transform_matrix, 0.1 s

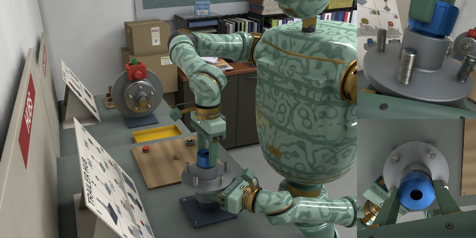R 444 58 172, 1 0 -100, -5 -100 0, 53. L 444 60 85, 45 -89 -4, -89 -45 0, 65. Base. Camera 863 765 664, -39 -82 -42, -90 44 -4
right matrix: 0.999 -0.052 0.008 0.444 -0.052 -0.999 0.000 0.058 0.008 0.000 -1.000 0.172; gripper: 0.053
left matrix: 0.017 -0.895 0.446 0.444 -0.032 -0.446 -0.894 0.060 0.999 0.001 -0.037 0.085; gripper: 0.065
base: 0.000 0.000 0.000

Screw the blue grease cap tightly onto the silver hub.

right matrix: 0.839 -0.544 0.007 0.444 -0.544 -0.839 0.005 0.058 0.003 -0.008 -1.000 0.171; gripper: 0.043
left matrix: 0.021 -0.895 0.447 0.444 -0.035 -0.447 -0.894 0.060 0.999 0.003 -0.040 0.085; gripper: 0.055
